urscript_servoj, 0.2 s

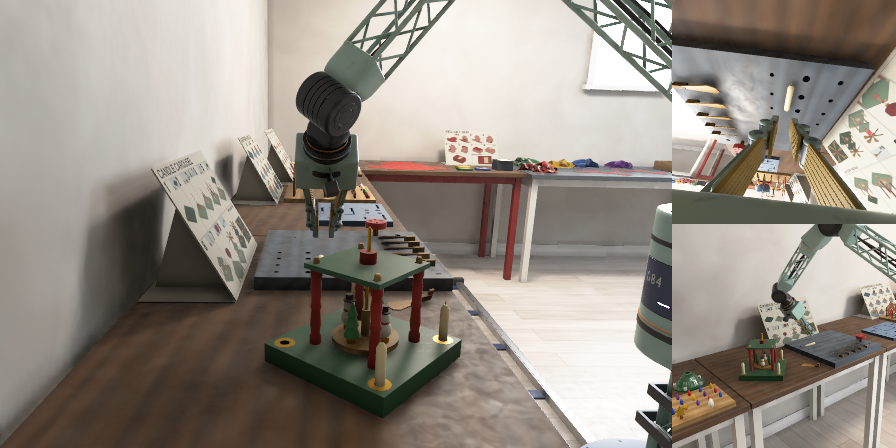R joints -10 53 87 -46 59 -49, 900 -51 124, 0 -62 -78, 100 0 0, 23. Torso joints 149. Camera 917 1035 381, -4 -97 -22, -100 3 3
servoj([-0.1815, 0.9177, 1.5121, -0.7995, 1.0253, -0.8468])
rq_move(222)
set_torso([0.149])

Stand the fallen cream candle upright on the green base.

servoj([-0.2460, 0.9784, 1.4727, -0.9102, 1.1687, -0.7380])
